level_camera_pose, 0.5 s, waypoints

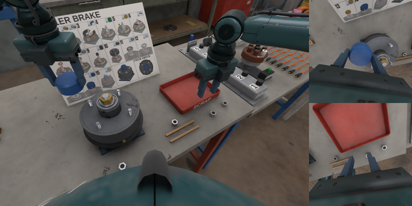R 177 353 366, 0 100 -1, 92 0 39, 40. L -233 262 314, 0 100 0, 100 0 3, 64. Base. Camera 450, 0 75 66, 100 0 0
R544588341500600499592500539040 L442566329500600500600500503064 B500500500

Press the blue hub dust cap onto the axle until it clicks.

R567599347501600499571500570040 L465561322500600499597499475055
